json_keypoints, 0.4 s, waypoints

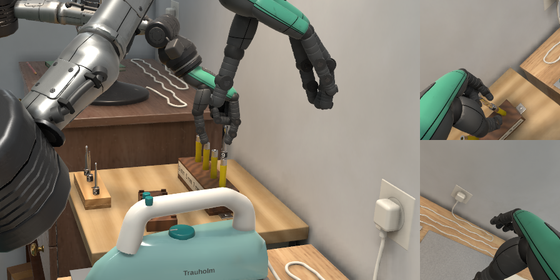R 596 -156 1141, 0 0 -100, 100 0 0, 96, tips 15 -12 123, 21 106 124, 4 106 125, -13 107 122, -28 104 102. L 648 286 951, -1 -10 -99, -99 14 0, 17, tips 15 -24 125, 15 -69 126, 7 -44 70, -10 -40 65, -22 -40 58. Base. Camera 369 -830 1311, 22 93 -30, 97 -22 4
{"right": {"points": [595.9, -156.0, 1261.0, 537.9, -156.0, 1141.0, 653.9, -156.0, 1141.0], "thumb": [15.0, -12.0, 123.1], "index": [21.1, 105.6, 124.2], "middle": [4.0, 106.3, 125.3], "ring": [-12.5, 106.7, 121.6], "little": [-28.1, 104.4, 102.2]}, "left": {"points": [650.0, 298.0, 1070.5, 629.9, 288.2, 951.2, 666.5, 283.0, 951.2], "thumb": [15.2, -24.4, 124.9], "index": [15.4, -69.2, 125.8], "middle": [6.6, -43.5, 70.5], "ring": [-9.8, -40.1, 64.7], "little": [-21.7, -39.8, 57.7]}, "base": [0.0, 0.0, 0.000]}

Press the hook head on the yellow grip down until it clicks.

{"right": {"points": [596.0, -156.3, 1261.0, 538.0, -156.4, 1141.0, 654.0, -156.4, 1141.0], "thumb": [14.9, -12.0, 123.1]}, "left": {"points": [656.2, 298.5, 1050.4, 631.9, 288.7, 931.8, 668.5, 283.4, 930.5], "thumb": [15.3, -24.3, 124.9], "index": [15.4, -69.1, 125.8], "middle": [5.7, -43.4, 74.1], "ring": [-9.8, -39.8, 65.3], "little": [-20.8, -39.5, 57.3]}, "base": [-0.4, 0.3, 0.000]}
